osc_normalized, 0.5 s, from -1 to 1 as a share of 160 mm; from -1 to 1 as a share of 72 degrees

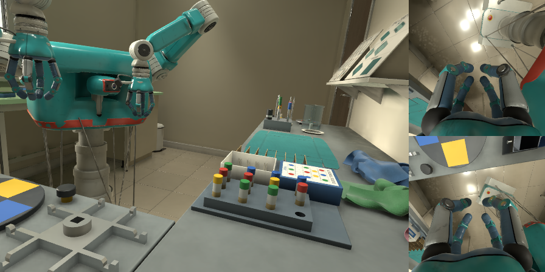R 414 -248 187, 0 0 -100, -92 39 0, 31, tips 0 -22 123, 22 0 123, 0 22 123, -22 0 123. L 272 85 114, 1 2 -100, -61 -79 -2, 21, tips 0 17 123, 17 0 123, 0 -17 123, -17 0 123. Base. Camera 1096 -342 250, -73 65 -22, 65 75 8

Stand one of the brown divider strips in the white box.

[0.000, 0.000, 0.000, 0.000, 0.000, 0.000, 0.51, 0.000, 0.000, 0.000, 0.000, 0.000, 0.000, 0.000, 0.000, 0.000, 0.000, 0.000, 0.000, 0.000, 0.000, 0.000, 0.000, 0.000, 0.000, 0.66, 0.000, 0.000, 0.000, 0.000, 0.000, 0.000, 0.000, 0.000, 0.000, 0.000, 0.000, 0.000, 0.962, 0.040, 0.149]
